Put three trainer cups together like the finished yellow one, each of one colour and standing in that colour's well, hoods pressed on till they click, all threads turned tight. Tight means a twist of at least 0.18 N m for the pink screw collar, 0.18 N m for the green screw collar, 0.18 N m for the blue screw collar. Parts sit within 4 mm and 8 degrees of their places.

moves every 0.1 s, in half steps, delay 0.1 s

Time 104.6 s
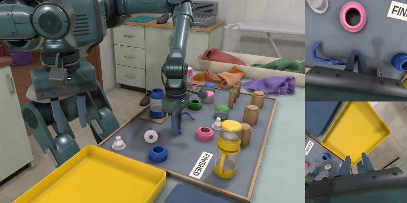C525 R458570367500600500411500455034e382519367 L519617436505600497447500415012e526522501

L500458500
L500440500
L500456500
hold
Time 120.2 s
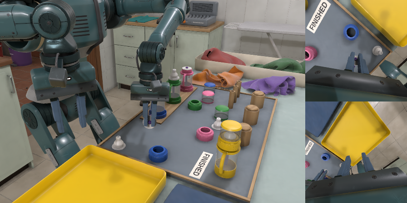C525 R458570367500600500411500455034e382520367 L497600420493598483401495509011e524521498

L520442497483522525500
L522444503483524523500
L522448511481524523500
L521452519479524523500
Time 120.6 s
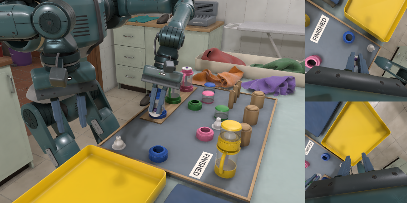C525 R458570367500600500411500455034e382520367 L501587420472592473406480528011e530525510

L521456523481524523500
L519460527481524521500
L515464531479524521500
L513468535479526521500
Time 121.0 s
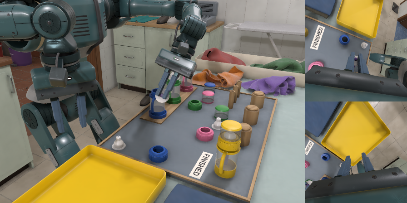C525 R458570367500600500411500455034e382520367 L506578425452581466417471548011e534531521

L510472536479526521500
L506474536479524519500
L502478540479524519500
L500480542479524519500
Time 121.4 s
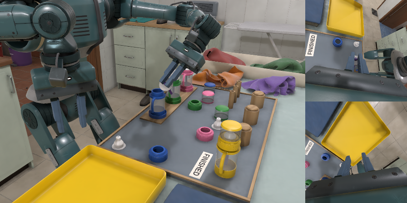C525 R458570367500600500411500455034e382520367 L508572433434567464432469567011e535538529

L500482542477524519500
L498484542477524519500
L494488544477524521500e497524522
L492490544477524521500e495524520
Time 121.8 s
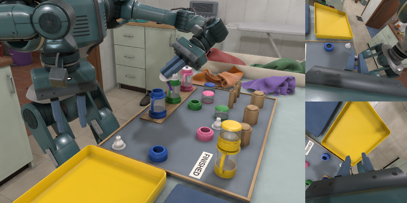C525 R458570367500600500411500455034e382519367 L507568443420550467450474583011e535544535

L492492544477524519500
L492492546477522519500
L490494548477522521500
L488496548479524521500
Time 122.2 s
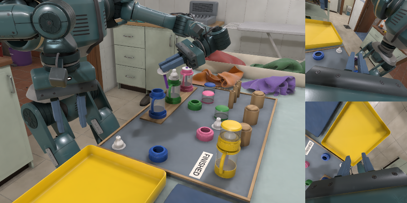C525 R458570367500600500411500455034e382519367 L505566453409532475469484594011e533551539

L488498548479524521500
L488500548479520521500
L490502540483516517500
L493502530489514512500
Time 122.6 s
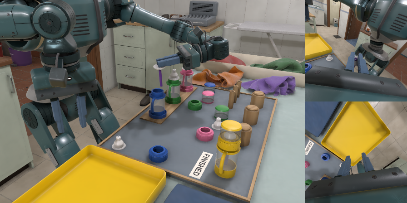C525 R458570367500600500411500455034e382519367 L503566463402514486486496599011e531557542

L495502516494508506500
L498500504
hold
hold
